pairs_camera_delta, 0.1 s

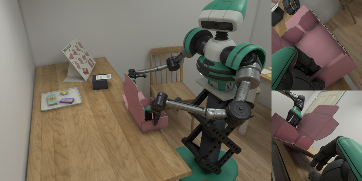R -24 15 1516, -2 94 -35, -5 -35 -93, 8, tips 15 35 124, 21 58 125, 4 58 125, -13 51 122, -28 58 109. L 101 171 1165, 2 88 47, 30 45 -84, 3, tips 15 -35 124, 22 -54 126, 4 -54 125, -11 -54 120, -27 -52 109. Base. Camera 1605, -2 -88 -47

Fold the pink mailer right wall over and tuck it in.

R: position x=+5 y=+14 z=-11 rotation rx=+0.7 ry=+0.5 rz=+0.2 grip=-8 thumb thumb_x=+0 thumb_y=+5 thumb_z=+0 index index_x=+0 index_y=-5 index_z=+0 middle middle_x=+0 middle_y=-5 middle_z=+0 ring ring_x=+0 ring_y=-1 ring_z=+0 little little_x=+0 little_y=-4 little_z=+0 | L: position x=+0 y=+0 z=+0 rotation rx=-0.1 ry=+0.1 rz=+0.1 grip=-3 thumb thumb_x=+1 thumb_y=-37 thumb_z=-19 index index_x=-3 index_y=+27 index_z=-14 middle middle_x=+1 middle_y=+9 middle_z=-4 ring ring_x=-1 ring_y=+1 ring_z=+0 little little_x=+1 little_y=+1 little_z=+0 | base forward=+0 left=+0 turn_left=+0.0
